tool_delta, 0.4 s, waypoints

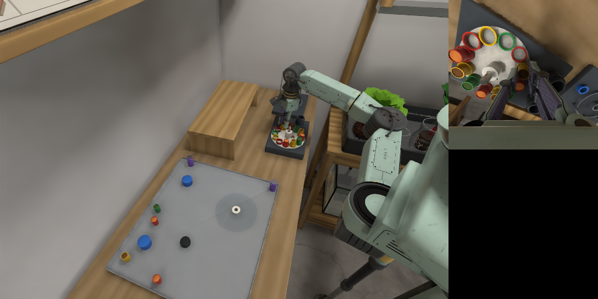R 262 683 846, 0 100 0, -17 0 98, 20. Base. Camera 762, -2 71 70, 100 3 0

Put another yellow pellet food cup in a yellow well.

R500500501500500500510
